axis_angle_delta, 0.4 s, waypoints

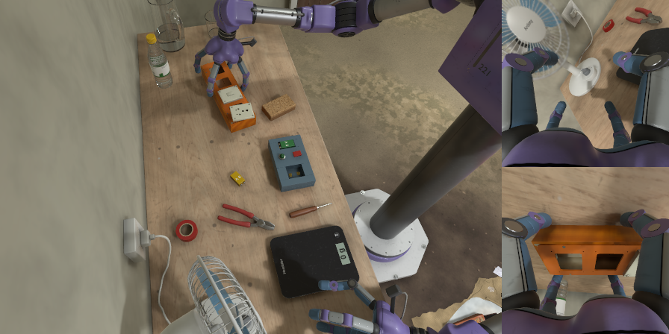R 631 -610 35, 21 1 -98, 68 72 15, 163, tips 0 -91 179, 92 0 179, 0 92 179, -91 0 179. L 709 278 131, 77 -57 -27, -60 -80 -1, 137, tips 0 79 179, 78 0 179, 0 -78 179, -78 0 179. Camera 884 283 947, -20 -46 -86, -92 39 0

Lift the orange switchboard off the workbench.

right position: 0.0 0.0 -0.2; rotation: -0.70 -0.43 -0.57 0.1; gripper: 14.3; thumb: 0.0 1.1 0.0; index: -2.0 0.0 0.0; middle: 0.0 -0.7 0.0; ring: 2.0 0.0 0.0
left position: 0.0 0.0 0.0; gripper: 13.7; thumb: 0.0 0.0 0.0; index: 0.0 0.0 0.0; middle: 0.0 0.0 0.0; ring: 0.0 0.0 0.0
